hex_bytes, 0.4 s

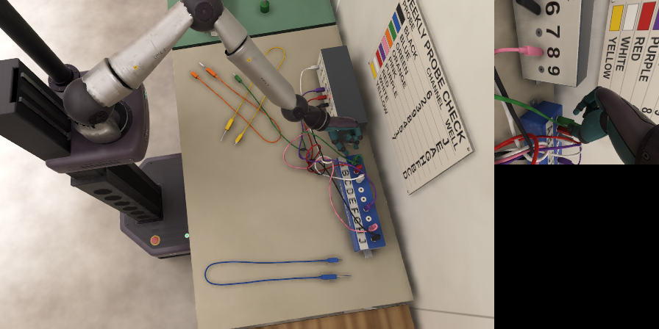R 259 1052 409, 41 64 -65, 84 0 54, 9, tips 15 29 124, 15 64 126, 6 43 74, -10 41 65, -21 40 59. Base. Camera 1168, -5 94 33, 100 5 0

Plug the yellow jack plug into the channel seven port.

8896D45A788AB556FEE768008008008008008008008008008007F380E7FA7F280A800800800
